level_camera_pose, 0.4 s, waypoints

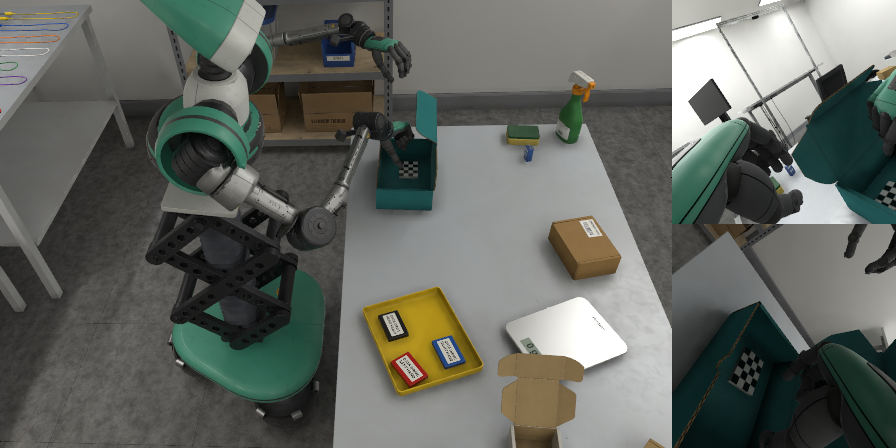R 124 1055 1356, 42 90 -8, 23 -2 97, 41, tips 15 8 125, 15 85 125, 6 43 74, -10 40 66, -21 39 59. L 124 940 1590, 39 80 -46, -68 59 44, 28, tips 15 -25 125, 21 -68 125, 4 -68 126, -13 -69 121, -27 -71 109. Base. Camera 1917, -4 70 72, 100 6 0
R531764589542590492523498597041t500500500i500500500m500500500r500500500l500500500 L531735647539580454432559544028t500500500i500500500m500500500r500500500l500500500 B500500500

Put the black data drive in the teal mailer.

R527765549528595489554494584041i500501500r500500501l500500501 Lr500499500
